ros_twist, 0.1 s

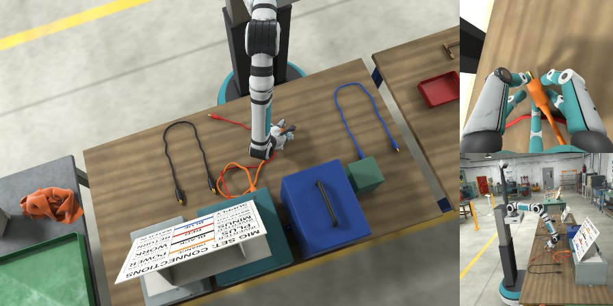R 479 -116 27, -42 47 -77, 51 -58 -64, 38, tips 0 -29 145, 25 -8 145, 15 21 146, -16 21 145, -26 -8 145. Base. Camera 1017 -366 1490, -34 2 -94, 33 94 -10

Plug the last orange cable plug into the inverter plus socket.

twist: {linear: {x: 0.001, y: -0.008, z: 0.006}, angular: {x: 0.35, y: 0.29, z: 0.01}}
gripper: {position: 0.035}
thumb: {thumb_x: 0.000, thumb_y: 0.015, thumb_z: 0.000}
index: {index_x: 0.000, index_y: 0.000, index_z: 0.000}
middle: {middle_x: 0.000, middle_y: 0.000, middle_z: 0.000}
ring: {ring_x: 0.000, ring_y: 0.000, ring_z: 0.000}
little: {little_x: 0.000, little_y: 0.000, little_z: 0.000}
cmd_vel: {linear: {x: 0.000, y: 0.000}, angular: {z: 0.00}}
